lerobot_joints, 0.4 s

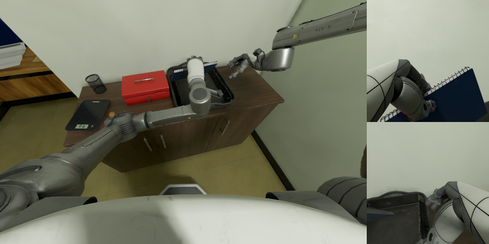R joints 108 67 -130 89 -139 -2 -51, 737 -275 160, 20 61 -76, 97 -21 9, 76, tips 11 4 134, 25 97 136, 7 97 136, -12 98 132. L joints 52 12 -65 98 -42 -88 84, 676 -73 217, 85 2 -53, -52 -10 -85, 8, tips 16 -36 133, 22 -61 135, 6 -60 134, -12 -59 131. Torso joints 597. Camera 128 -4 554, 57 -1 -82, -2 -100 0
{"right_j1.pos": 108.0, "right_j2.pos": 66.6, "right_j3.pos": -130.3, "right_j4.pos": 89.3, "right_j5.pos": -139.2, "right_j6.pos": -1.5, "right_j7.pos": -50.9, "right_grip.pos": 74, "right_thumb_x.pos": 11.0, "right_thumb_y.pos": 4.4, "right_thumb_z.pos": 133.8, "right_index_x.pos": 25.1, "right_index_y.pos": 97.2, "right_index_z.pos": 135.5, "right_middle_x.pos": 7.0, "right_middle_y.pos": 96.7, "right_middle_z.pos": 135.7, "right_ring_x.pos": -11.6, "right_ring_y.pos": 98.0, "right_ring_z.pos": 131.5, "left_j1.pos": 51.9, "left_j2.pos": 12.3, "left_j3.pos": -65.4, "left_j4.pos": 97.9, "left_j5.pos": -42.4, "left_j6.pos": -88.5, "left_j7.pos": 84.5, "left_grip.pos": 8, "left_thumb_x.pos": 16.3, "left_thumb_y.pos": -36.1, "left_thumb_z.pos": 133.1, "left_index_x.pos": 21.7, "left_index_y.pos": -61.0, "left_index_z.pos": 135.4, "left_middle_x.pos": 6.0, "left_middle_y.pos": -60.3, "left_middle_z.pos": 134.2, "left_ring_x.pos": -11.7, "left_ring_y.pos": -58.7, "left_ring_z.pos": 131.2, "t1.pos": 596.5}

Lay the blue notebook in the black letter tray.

{"right_j1.pos": 108.3, "right_j2.pos": 66.6, "right_j3.pos": -130.5, "right_j4.pos": 89.5, "right_j5.pos": -139.2, "right_j6.pos": -1.5, "right_j7.pos": -50.8, "right_grip.pos": 73, "right_thumb_x.pos": 11.1, "right_thumb_y.pos": 5.1, "right_thumb_z.pos": 134.0, "right_index_x.pos": 25.0, "right_index_y.pos": 97.0, "right_index_z.pos": 135.5, "right_middle_x.pos": 6.9, "right_middle_y.pos": 96.9, "right_middle_z.pos": 135.7, "right_ring_x.pos": -11.6, "right_ring_y.pos": 97.3, "right_ring_z.pos": 131.5, "left_j1.pos": 53.9, "left_j2.pos": 5.0, "left_j3.pos": -65.8, "left_j4.pos": 82.6, "left_j5.pos": -43.5, "left_j6.pos": -86.6, "left_j7.pos": 92.5, "left_grip.pos": 0, "left_thumb_x.pos": 14.3, "left_thumb_y.pos": -66.1, "left_thumb_z.pos": 120.1, "left_index_x.pos": 21.3, "left_index_y.pos": -40.0, "left_index_z.pos": 125.4, "left_middle_x.pos": 5.7, "left_middle_y.pos": -53.2, "left_middle_z.pos": 130.5, "left_ring_x.pos": -11.5, "left_ring_y.pos": -54.1, "left_ring_z.pos": 129.2, "t1.pos": 595.6}
